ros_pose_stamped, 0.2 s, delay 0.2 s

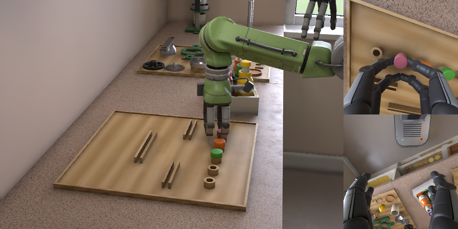R 356 -156 219, 0 0 -100, 0 100 0, 126, tips 18 -74 147, 18 74 147, -18 74 147, -18 -74 147. L 443 302 34, 0 0 -100, -61 79 0, 21, tips 19 18 146, 18 -19 146, -18 -4 140, -18 5 140. Base. Camera -124 1316 591, 52 -75 -40, -82 -57 0
right_pose: {position: {x: 0.3562, y: -0.1561, z: 0.2192}, orientation: {x: 0.000, y: -1.000, z: 0.000, w: 0.001}}
right_gripper: {position: 0.1261}
right_thumb: {thumb_x: 0.0184, thumb_y: -0.0738, thumb_z: 0.1467}
right_index: {index_x: 0.0184, index_y: 0.0736, index_z: 0.1467}
right_middle: {middle_x: -0.0184, middle_y: 0.0736, middle_z: 0.1467}
right_ring: {ring_x: -0.0184, ring_y: -0.0736, ring_z: 0.1467}
left_pose: {position: {x: 0.4430, y: 0.3016, z: 0.0339}, orientation: {x: 0.325, y: -0.946, z: 0.000, w: 0.001}}
left_gripper: {position: 0.0209}
left_thumb: {thumb_x: 0.0187, thumb_y: 0.0181, thumb_z: 0.1457}
left_index: {index_x: 0.0184, index_y: -0.0188, index_z: 0.1456}
left_middle: {middle_x: -0.0184, middle_y: -0.0044, middle_z: 0.1396}
left_ring: {ring_x: -0.0184, ring_y: 0.0046, ring_z: 0.1396}
base: {forward: 0.0000, left: 0.0000, turn_left: 0.000}

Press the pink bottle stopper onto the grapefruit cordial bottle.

right_pose: {position: {x: 0.3560, y: -0.1559, z: 0.2194}, orientation: {x: 0.000, y: -1.000, z: 0.000, w: 0.001}}
left_pose: {position: {x: 0.4439, y: 0.2983, z: 0.0543}, orientation: {x: 0.325, y: -0.946, z: 0.001, w: 0.001}}
left_gripper: {position: 0.0059}
left_thumb: {thumb_x: 0.0181, thumb_y: -0.0262, thumb_z: 0.1134}
left_index: {index_x: 0.0184, index_y: 0.0382, index_z: 0.0955}
left_middle: {middle_x: -0.0184, middle_y: 0.0360, middle_z: 0.1032}
left_ring: {ring_x: -0.0184, ring_y: -0.0358, ring_z: 0.1032}
base: {forward: 0.0000, left: 0.0001, turn_left: 0.000}
